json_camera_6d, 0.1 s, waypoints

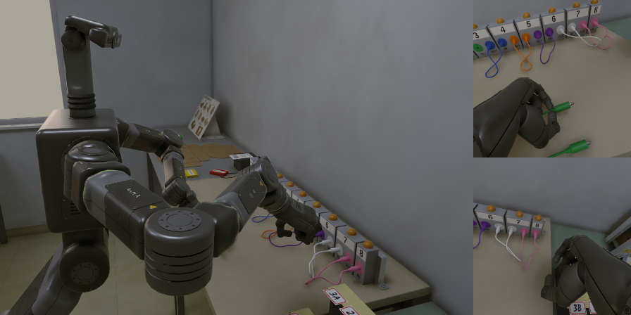R 148 198 906, 0 81 59, 100 1 -1, 12, tips 18 27 106, 17 66 108, 6 43 74, -10 40 66, -22 39 59. L -57 286 1178, 18 97 -15, -91 11 -39, 0, tips 18 -38 105, 19 -55 106, 7 -45 63, -10 -43 56, -22 -41 51. Base. Camera 652, 1 -95 -30
{"right": {"position": [0.148, 0.198, 0.906], "rotation": [0.020, -0.588, 0.809, 1.000, 0.014, -0.015], "gripper": 0.012, "thumb": [0.018, 0.027, 0.106], "index": [0.017, 0.066, 0.108], "middle": [0.006, 0.043, 0.074], "ring": [-0.010, 0.040, 0.066], "little": [-0.022, 0.039, 0.059]}, "left": {"position": [-0.057, 0.286, 1.178], "rotation": [0.363, -0.204, -0.909, -0.915, 0.108, -0.390], "gripper": 0.000, "thumb": [0.018, -0.038, 0.105], "index": [0.019, -0.055, 0.106], "middle": [0.007, -0.045, 0.063], "ring": [-0.010, -0.043, 0.056], "little": [-0.022, -0.041, 0.051]}, "base": [0.000, 0.000, 0.000]}

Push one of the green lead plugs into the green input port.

{"right": {"position": [0.148, 0.198, 0.906], "rotation": [0.024, -0.590, 0.807, 1.000, 0.013, -0.019], "gripper": 0.013, "thumb": [0.018, 0.028, 0.106], "index": [0.017, 0.066, 0.108], "middle": [0.006, 0.043, 0.074], "ring": [-0.010, 0.040, 0.065], "little": [-0.021, 0.039, 0.058]}, "left": {"position": [-0.032, 0.194, 1.232], "rotation": [0.686, -0.253, -0.683, -0.681, 0.107, -0.724], "gripper": 0.000, "thumb": [0.018, -0.040, 0.105], "index": [0.019, -0.052, 0.106], "middle": [0.007, -0.045, 0.064], "ring": [-0.010, -0.042, 0.057], "little": [-0.021, -0.041, 0.052]}, "base": [0.000, 0.001, 0.000]}
